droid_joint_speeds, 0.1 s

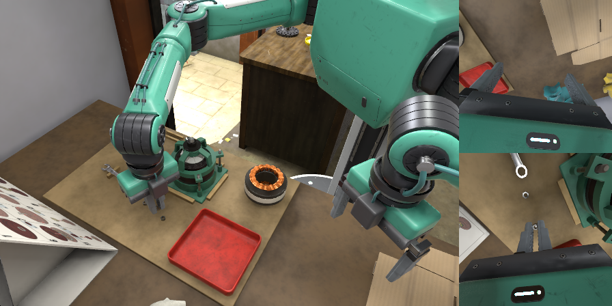R joints 90 2 -97 60 93 -84 -44, 688 52 869, -1 -1 -100, -98 -20 1, 9. L joints 99 75 -83 124 101 -102 50, 442 369 1014, 0 0 -100, 0 100 0, 110. Torso joints 564. Base. Camera 754 502 1446, -35 -63 -69, -89 46 2

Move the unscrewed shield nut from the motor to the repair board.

[-0.09, 0.03, -0.03, -0.01, -0.08, 0.06, 0.33, 0.93, 0.00, 0.01, 0.00, 0.00, 0.00, 0.00, -0.01, 0.00, 0.001, 0.000, 0.000, 0.00]
